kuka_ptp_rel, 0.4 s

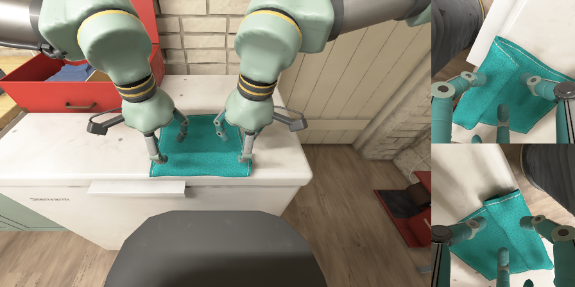R joints 127 24 -109 121 -90 80 125, 389 -55 82, 9 6 -99, -53 85 0, 53, tips 0 -34 147, 30 17 147, -30 17 147. L joints 122 35 -103 126 -98 91 122, 385 116 83, 10 -6 -99, 47 88 -1, 52, tips 0 34 147, 30 -17 147, -30 -17 147. Torso joints 217. Base. Head 0 48. Camera 104 0 401, 67 0 -75, 0 -100 0

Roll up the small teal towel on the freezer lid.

R: PTP_REL {A1 -0.28, A2 -2.02, A3 -1.32, A4 6.52, A5 -7.48, A6 -2.43, A7 11.42}
R: GRIP(55.7)
R: SET_thumb({thumb_x 0.0, thumb_y -1.2, thumb_z 0.0})
R: SET_index({index_x 0.1, index_y 1.0, index_z 0.0})
R: SET_middle({middle_x -0.3, middle_y 1.0, middle_z 0.0})
L: PTP_REL {A1 -1.15, A2 -1.08, A3 -1.31, A4 6.72, A5 -7.40, A6 -1.64, A7 9.01}
L: GRIP(53.2)
L: SET_thumb({thumb_x 0.0, thumb_y 0.9, thumb_z 0.0})
